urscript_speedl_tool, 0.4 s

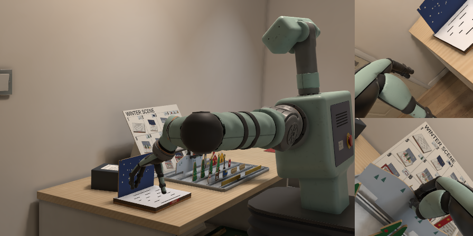R 82 430 2022, -36 91 22, -77 -42 48, 0, tips 16 51 96, 18 61 106, 3 62 105. L -66 384 1393, 0 100 0, 86 -1 -51, 81, tips 13 10 103, 18 -89 104, 3 -90 105. Base. Camera 508, 0 13 99, 100 -4 0

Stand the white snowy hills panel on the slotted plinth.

speedl(in_tool([0.033, 0.011, -0.088, 0.00, 0.01, -0.02]), a=5) # right
rq_move(255) # right
set_thumb([0.001, 0.006, -0.001]) # right
set_index([0.000, 0.000, 0.000]) # right
set_middle([0.003, 0.000, 0.001]) # right
speedl(in_tool([0.000, 0.000, 0.000, 0.00, 0.00, 0.00]), a=5) # left
rq_move(0) # left
set_thumb([0.000, 0.000, 0.000]) # left
set_index([0.000, 0.000, 0.000]) # left
set_middle([0.000, 0.000, 0.000]) # left
set_base([0.000, 0.000, 0.000])
